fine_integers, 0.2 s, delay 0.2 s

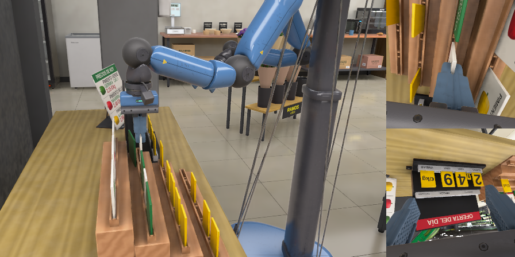R 345 -105 1058, 55 51 -66, -66 75 2, 94. L 533 463 1046, 0 0 -100, 98 20 0, 3. Base. Camera 401 1322 1383, -1 -94 -34, -100 1 2
34478,-10453,105759,-8113,21720,4012,9400,53277,46287,104607,-19870,-24321,-50,313,0,0,0

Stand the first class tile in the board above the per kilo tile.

34473,-10461,105763,-8112,21719,4012,9400,51604,40486,107670,-20285,-24862,-1586,26,-1,3,1
